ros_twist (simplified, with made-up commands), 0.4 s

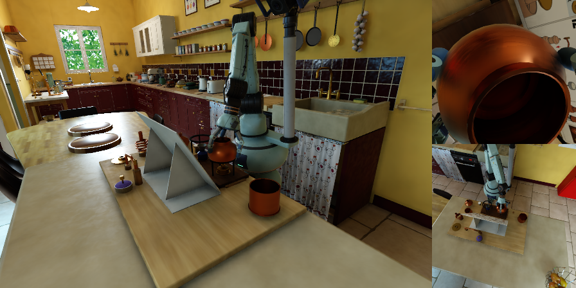R 332 217 134, 32 4 -95, 58 -80 16, 113, tips 0 -65 147, 56 32 147, -56 30 147. Base. Camera 815 935 477, -50 -79 -34, -84 55 -4

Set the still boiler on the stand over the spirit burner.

twist: {linear: {x: 0.001, y: 0.000, z: -0.009}, angular: {x: 0.00, y: 0.00, z: 0.00}}
gripper: {position: 0.100}
thumb: {thumb_x: 0.000, thumb_y: -0.043, thumb_z: 0.000}
index: {index_x: 0.051, index_y: 0.039, index_z: 0.000}
middle: {middle_x: -0.055, middle_y: 0.037, middle_z: 0.005}
cmd_vel: {linear: {x: 0.000, y: 0.000}, angular: {z: 0.000}}
